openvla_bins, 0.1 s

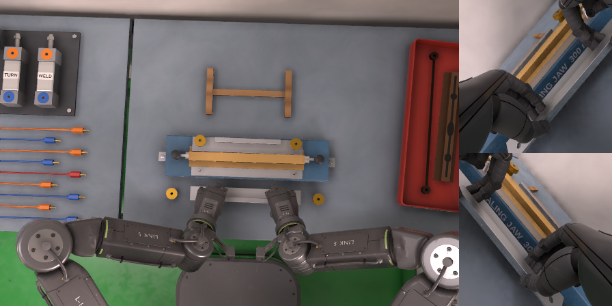R 104 113 1191, -3 -3 100, -23 -97 -3, 8, tips 13 25 105, 20 47 106, 6 44 104, -8 35 48, -18 34 43. L -27 109 1192, 5 -3 100, -29 96 4, 8, tips 13 -26 104, 20 -49 105, 5 -45 105, -8 -34 49, -18 -34 43. Base. Camera 1240, 0 -11 -99

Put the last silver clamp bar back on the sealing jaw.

128 118 122 128 128 127 0 128 128 128 128 128 128 128 128 128 128 128 128 128 128 128 128 118 122 128 128 127 0 128 128 128 128 128 128 128 128 128 128 127 127 128 127 127 128 128 128
